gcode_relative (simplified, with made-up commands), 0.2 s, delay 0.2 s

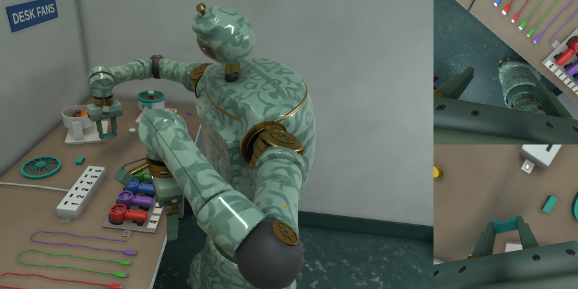R 455 -351 96, 0 2 -100, 97 25 0, 38. L 369 235 205, 0 0 -100, 0 -100 0, 110. Base. Camera 478 758 707, -33 -79 -51, -94 35 7

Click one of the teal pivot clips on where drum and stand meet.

T1 G91 G1 X31.9 Y-38.3 Z13.5 A0.1 B0.0 C-6.5 S28.9
